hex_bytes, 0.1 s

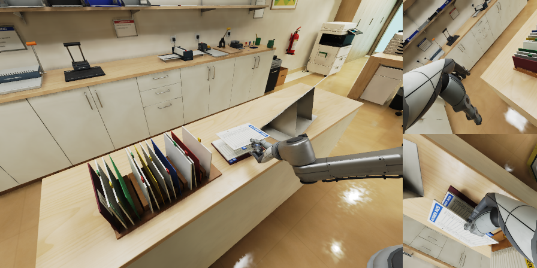R 228 490 566, -47 7 88, 3 100 -6, 0, tips 18 45 134, 18 58 135, 7 49 68, -11 47 60. L -574 209 159, 0 100 0, 25 0 -97, 104, tips 9 10 133, 25 -112 135, 6 -113 135, -11 -113 131. Base. Head -14 38. Camera 587, 0 62 79, 100 0 0

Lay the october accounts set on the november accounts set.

80180C8598198017F4FF8800800800800800800800800800800800800800800800800800800000800800800800800800800800800800800800800800800800800
